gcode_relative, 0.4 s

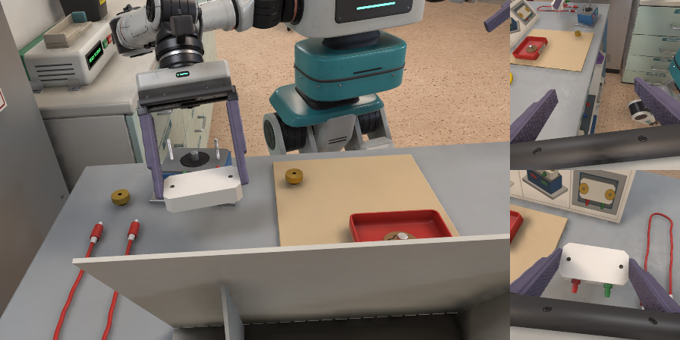R 558 -518 103, 64 -7 -76, -16 -99 -4, 106. L 451 110 188, -9 -82 -56, -100 4 9, 128. Camera 1065 -589 449, -80 24 -55, 32 95 -6

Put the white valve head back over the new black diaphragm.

T1 G91 G1 X-56.3 Y5.9 Z41.7 A-0.4 B0.4 C-6.7 S96.0
